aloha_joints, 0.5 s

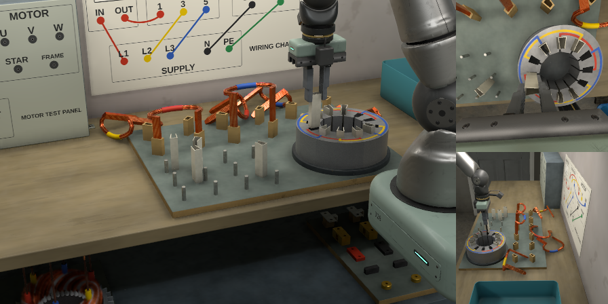R joints 45 20 -43 125 20 42 -12, 94 -392 965, 0 0 -100, -100 -1 0, 22. Torso joints 532. Base. Camera 739 982 1532, -28 -86 -42, -95 32 -2
[0.780, 0.343, -0.748, 2.178, 0.350, 0.740, -0.204, 0.20, 0.532, 0.000, 0.000, 0.000]

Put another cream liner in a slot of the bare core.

[0.788, 0.365, -0.736, 2.187, 0.363, 0.715, -0.212, 0.18, 0.532, 0.000, 0.000, 0.000]
